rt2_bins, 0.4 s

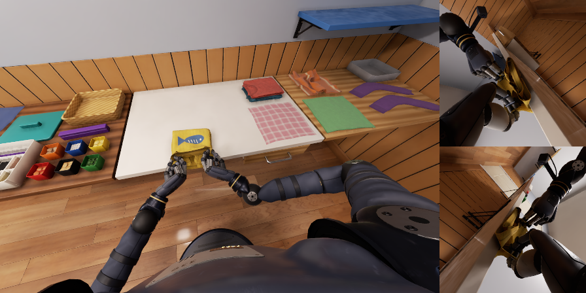R 457 -48 842, 98 4 17, -4 100 0, 1, tips 16 42 122, 23 58 125, 6 58 125, -10 43 56, -22 42 51. L 450 102 842, 98 5 17, -5 100 0, 1, tips 16 -41 123, 23 -57 125, 7 -57 125, -10 -43 56, -22 -41 51. Base. Head -11 53. Camera 122 -15 1332, 59 -12 -80, -20 -98 0

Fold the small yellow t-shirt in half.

0 126 128 128 128 122 130 255 128 128 128 128 128 128 128 128 128 128 128 128 128 128 128 126 128 128 129 124 129 255 128 128 128 128 128 128 128 128 128 128 128 128 128 128 128 128 128 128 128 128
